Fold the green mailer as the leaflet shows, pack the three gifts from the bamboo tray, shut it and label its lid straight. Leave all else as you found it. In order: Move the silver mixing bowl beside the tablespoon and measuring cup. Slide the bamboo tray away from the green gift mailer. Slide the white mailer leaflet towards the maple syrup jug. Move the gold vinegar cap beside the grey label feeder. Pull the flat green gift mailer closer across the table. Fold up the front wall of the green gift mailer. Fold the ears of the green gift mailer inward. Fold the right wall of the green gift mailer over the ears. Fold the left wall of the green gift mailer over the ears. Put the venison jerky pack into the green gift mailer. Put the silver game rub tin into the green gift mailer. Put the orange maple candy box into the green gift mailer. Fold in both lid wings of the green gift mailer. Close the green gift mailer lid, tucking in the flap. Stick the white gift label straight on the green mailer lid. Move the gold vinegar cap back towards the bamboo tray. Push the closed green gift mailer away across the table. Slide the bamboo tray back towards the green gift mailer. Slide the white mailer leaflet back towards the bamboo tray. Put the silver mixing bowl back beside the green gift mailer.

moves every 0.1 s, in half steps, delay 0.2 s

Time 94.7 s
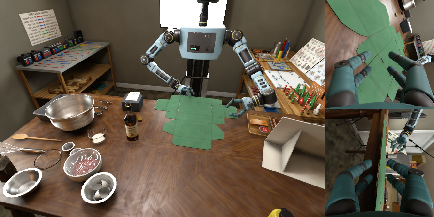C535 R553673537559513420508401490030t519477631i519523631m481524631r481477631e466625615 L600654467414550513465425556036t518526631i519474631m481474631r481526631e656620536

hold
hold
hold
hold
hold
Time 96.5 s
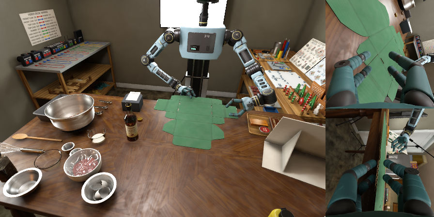C535 R554673535559514420508401489012t519486631i519515631m481513631r481485631e467626614 L599654467414550513465425556036t518526631i519474631m481474631r481526631e656620535

Rt500505500i500495500m500494500r500505500
Rt500501500i500495500r500505500
Ri500495500m500499499r500505500
Rt500506497i500494497m500491496r500507497
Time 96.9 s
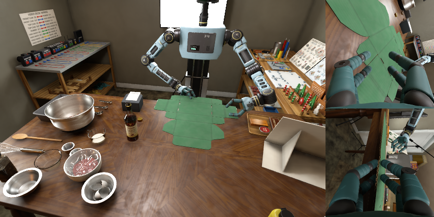C535 R554673535559514420508401489002t519491632i519509631m481508632r481490631e467626614 L600654467414550513465425556036t518526631i519474631m481474631r481526631e656620535

Rt500511495i500487493m500484492r500514493
Rt500515493i500482489m500478488r500519489
hold
R501506504495500504500t500513494i500483491m500480489
R502516512486500509500
R502532514473500515500
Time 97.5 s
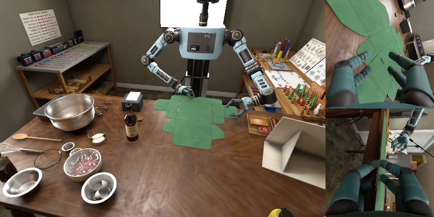C535 R554673535558513420508401489000t519493631i519507630m481506631r481493631e467626614 L600654467414550513465425556036t518526631i519474631m481474631r481526631e656620535

R501544510463502521500
R501552502455504525500
R499554493451504528500
R498548488457504526500
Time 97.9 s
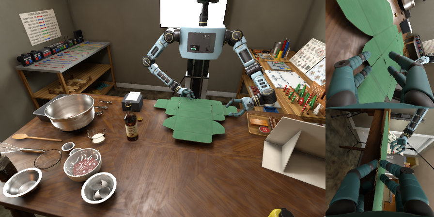C535 R554678536557506418516401503000t519493631i519507630m481507631r481493631e469628613 L600654467414550513465425556036t518526631i519474631m481474631r481526631e656620536

R499534493
R499518496486502509500
hold
hold
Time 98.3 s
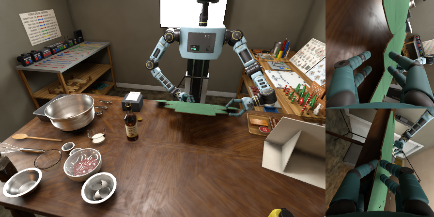C535 R554684535555495417528407524000t519493631i519507630m481507631r481493631e476634610 L600654467414550513465425556036t518526631i519474631m481474631r481526631e656620535

hold
hold
Rt500515492i500480489m500476486r500521487 L471496509t500495500i500505500m500505500r500495500
Rt500520489i500474484m500470481r500528482 L443494516497500500500
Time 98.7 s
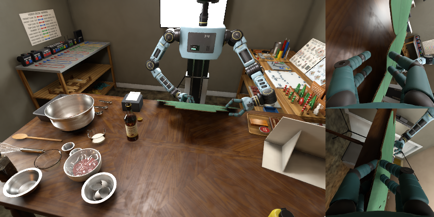C535 R554684535555494417528407525000t519493631i519507630m481507631r481493631e477634609 L600654467414550513465425556036t518526631i519474631m481474631r481526631e656620535

Rt500521488i500473483m500469480r500528481 L426494521t500495500i500505500r500495500
Rr500529481 L426496521t500495500i500505500m500505500r500495500
L429496518t500495500i500505500m500505500r500495500
L435498516t500495500i500505500r500495500
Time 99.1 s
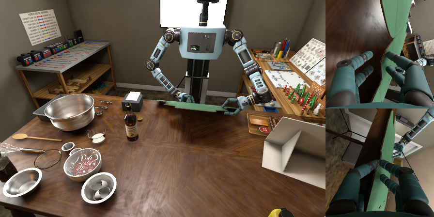C535 R554684535555494417528407525000t519493631i519506630m481506631r481493631e477634609 L592653469415550513465425556026t518521631i519479631m481478631r481521631e655622536

L451498513t500495500i500505500m500504500r500495500
Lt501500500i500505500m500504500r500495500
Lt500502500i500505500m500504500r500495500
Lt500502500i500505500m500504500r500495500
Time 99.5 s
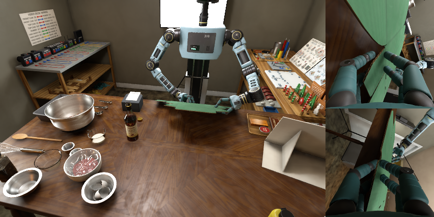C535 R554684535555494417528407525000t519493631i519506630m481506631r481493631e477634609 L583653471415550513465426557014t518515631i519484631m481483631r481516631e652624537

Li500505500m500504500r500500499
Li500505500m500504500r500501500
Li500505500m500504500
R500500503504500499500 L498500501i500505500m500504500
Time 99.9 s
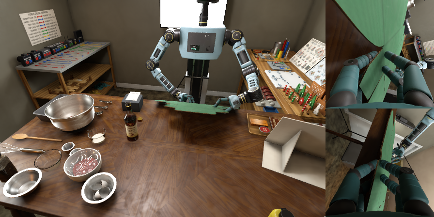C535 R554684535555494417528407525000t519493631i519506630m481506631r481493631e477634609 L582653471414550513465425556010t519517631i519490631m481488631r481513631e651624537

R501490507516498491500 L500504500493500501500m500504500
R502478512531496484500 L499510498485500504500m500505500
R502466514543494477500 L499512498480500504500t500493497i500511494m500510495r500488495
R502458512551494473500e457462526 L499514498477502507500t500485494i500522487m500519489r500477489
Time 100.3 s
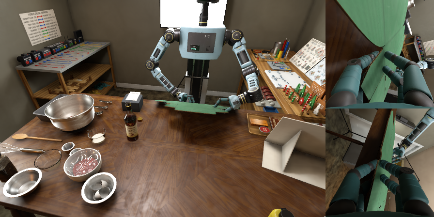C535 R554684535555496417527406522000t519493631i519506630m481506631r481493631e476634610 L582654471414550512465426558006t519517631i519494632m481492631r481514631e651625537

R501454510554496471500 L499516498475502508500t500480491i500530479m500526482r500468482
R501452507555498469500 L499518498474502509500t500485493r500469482
R500452503558500469500i500475484 L500518500471502509500m500523484
R500452500559500471500 L500520503471502509500i500529479r500470482
